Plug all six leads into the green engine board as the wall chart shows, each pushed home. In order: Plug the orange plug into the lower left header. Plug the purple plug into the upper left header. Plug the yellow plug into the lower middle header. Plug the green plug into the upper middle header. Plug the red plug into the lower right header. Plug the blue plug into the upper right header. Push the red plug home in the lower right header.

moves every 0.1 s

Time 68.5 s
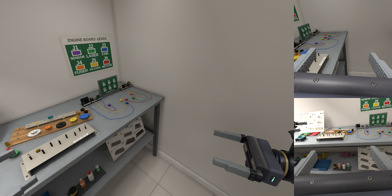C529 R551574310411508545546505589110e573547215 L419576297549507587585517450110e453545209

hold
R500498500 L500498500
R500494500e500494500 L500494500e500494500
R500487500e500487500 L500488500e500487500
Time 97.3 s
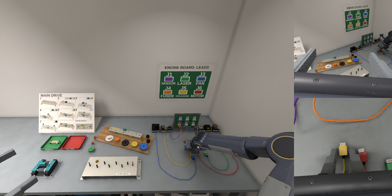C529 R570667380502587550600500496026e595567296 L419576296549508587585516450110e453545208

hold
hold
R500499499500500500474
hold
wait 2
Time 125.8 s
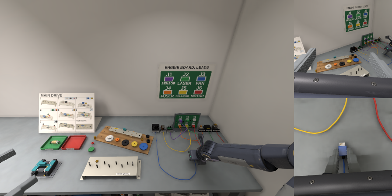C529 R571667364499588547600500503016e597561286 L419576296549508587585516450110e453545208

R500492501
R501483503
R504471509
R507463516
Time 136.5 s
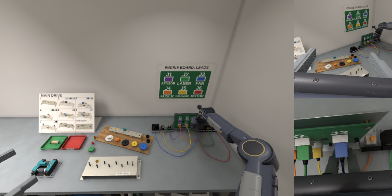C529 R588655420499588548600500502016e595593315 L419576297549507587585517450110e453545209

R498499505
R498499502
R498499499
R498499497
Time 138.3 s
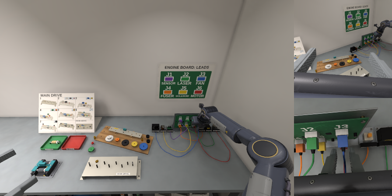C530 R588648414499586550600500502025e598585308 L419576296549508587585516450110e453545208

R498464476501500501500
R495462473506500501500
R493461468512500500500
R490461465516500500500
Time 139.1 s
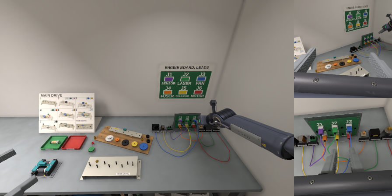C529 R582620391499568573600500502025e599557275 L419576297549507587585516450110e453545208

hold
hold
hold
hold
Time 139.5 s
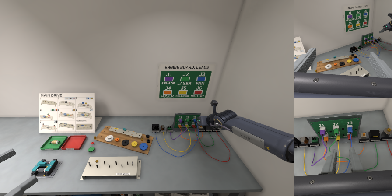C529 R582618390499567574600500502025e598556274 L419576297549508587585516450110e453545208

R500499499
R501499499
hold
hold
hold
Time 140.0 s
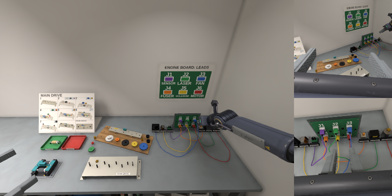C529 R582618390499567574600500502025e598556273 L419576296549508587585516450110e453545208

hold
hold
hold
hold
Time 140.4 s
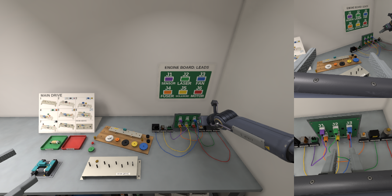C529 R582618390499567574600500502025e598556273 L419576297549508587585516450110e453545208

hold
hold
hold
hold
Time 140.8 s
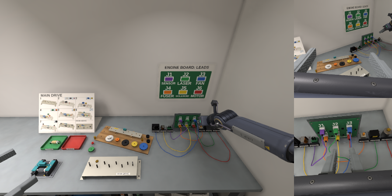C529 R582618390499567574600500502025e598556273 L419576297549508587585516450110e453545208

done
